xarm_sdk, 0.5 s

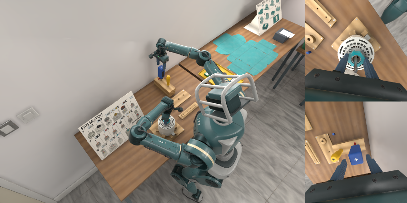R 605 -318 1020, 1 1 -100, 96 -27 0, 58. L 347 16 925, 0 0 -100, -31 95 0, 44. Base. Camera -11 625 2147, 35 -46 -82, -83 -56 -4
right.set_servo_cartesian([605.4, -317.6, 1020.5, 179.7, -0.4, 74.4])
right.set_gripper_position(447)
left.set_servo_cartesian([346.9, 15.8, 925.1, 179.9, 0.2, -161.7])
left.set_gripper_position(343)
base.move(0.0, 0.0, 0.0)

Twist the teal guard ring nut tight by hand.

right.set_servo_cartesian([605.4, -317.6, 1020.7, 179.7, -0.4, 74.4])
left.set_servo_cartesian([347.4, 15.4, 923.8, 179.9, 0.2, -227.5])
left.set_gripper_position(316)
base.move(-0.1, 0.0, 0.0)
